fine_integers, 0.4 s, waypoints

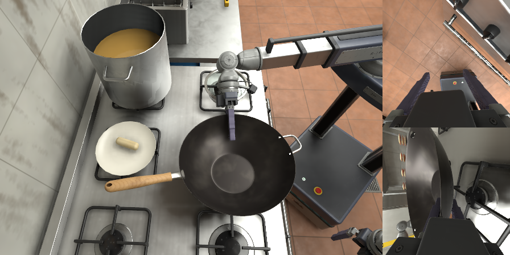R 680 -344 133, 56 67 -48, -30 -38 -87, 23. L 647 119 15, 0 0 -100, 0 -100 0, 80. Camera 1019 -155 826, -34 -38 -86, -73 68 -1
67966,-34438,13317,-19860,7002,-4320,2254,64722,11853,1465,-31395,-13,34,8000

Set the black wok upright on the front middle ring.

63589,-40882,13237,-20216,5682,-3622,0,64687,11875,1491,-31398,-11,9,8000
